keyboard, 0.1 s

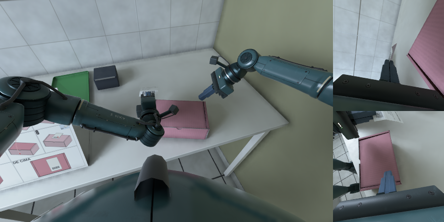R 146 439 455, -60 80 3, 4 0 100, 0. L -72 428 450, -13 18 97, 4 98 -18, 0. Base. Head -4 49. Camera 1397, 0 76 65, 100 0 0

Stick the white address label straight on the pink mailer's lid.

L> d21 f1 s15 e1
